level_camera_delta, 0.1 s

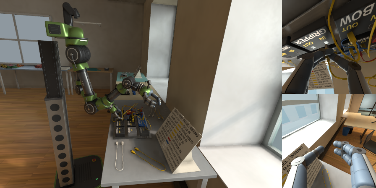R 103 312 761, 50 35 -79, -82 -9 -56, 24, tips 0 -21 145, 12 20 146, -12 20 147. L -155 660 1222, 66 75 -7, 33 -21 92, 0, tips 0 6 142, 12 2 142, -12 -14 147. Base. Camera 738, 2 32 95, 100 -5 0

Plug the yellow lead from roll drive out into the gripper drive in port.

R500500500 L499497500t500478487i500510495m500524488 B500500500
